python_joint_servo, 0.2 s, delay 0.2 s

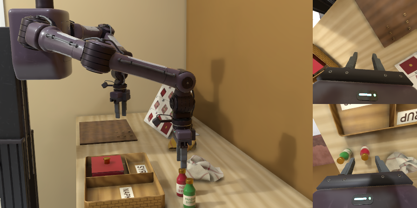R joints 74 38 -92 54 -73 -4 101, 577 -329 127, 0 0 -100, -9 100 0, 62. L joints 90 61 -117 126 -67 -16 122, 331 229 167, 0 0 -100, 51 86 0, 45. Torso joints 849. Base. Camera 458 -1514 573, 3 98 -20, 100 -3 -1
right.servo_j([1.285, 0.663, -1.604, 0.949, -1.269, -0.066, 1.765])
right.gripper.move(0.062)
left.servo_j([1.566, 1.058, -2.046, 2.205, -1.172, -0.284, 2.123])
left.gripper.move(0.045)
torso.move(0.849)
base.move(0.000, 0.000, 0.000)

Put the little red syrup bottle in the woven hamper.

right.servo_j([1.244, 0.625, -1.614, 0.878, -1.221, -0.059, 1.734])
